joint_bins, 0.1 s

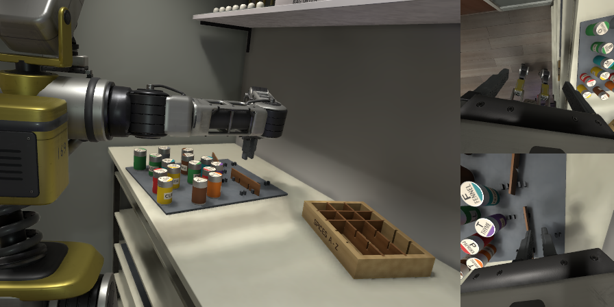R joints 81 73 -76 70 -93 87 -34, 469 -531 109, 13 2 -99, 51 -86 4, 18. L joints 117 20 -91 93 -64 97 -106, 402 37 271, 0 0 -100, 0 -100 0, 110. Torso joints 393. Base. Camera -685 -275 444, 95 -16 -27, -14 -99 10

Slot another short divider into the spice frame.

130 112 129 115 123 127 146 41 128 128 128 128 128 128 128 255 128 128 128 128
